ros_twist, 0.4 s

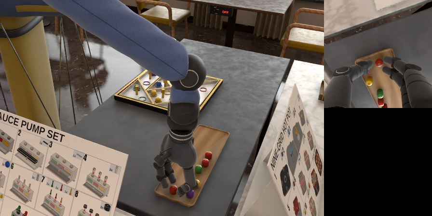R 609 -802 40, -4 3 -100, -70 71 5, 25, tips 0 -25 177, 15 23 179, -15 23 178. Base. Camera 589 -1496 737, -3 85 -53, 100 5 2

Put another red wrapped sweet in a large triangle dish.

twist: {linear: {x: -0.001, y: 0.002, z: -0.023}, angular: {x: 0.00, y: 0.00, z: 0.00}}
gripper: {position: 0.006}
thumb: {thumb_x: 0.000, thumb_y: 0.016, thumb_z: 0.000}
index: {index_x: 0.000, index_y: -0.016, index_z: 0.000}
middle: {middle_x: 0.000, middle_y: -0.011, middle_z: 0.000}
cmd_vel: {linear: {x: 0.000, y: 0.000}, angular: {z: 0.000}}
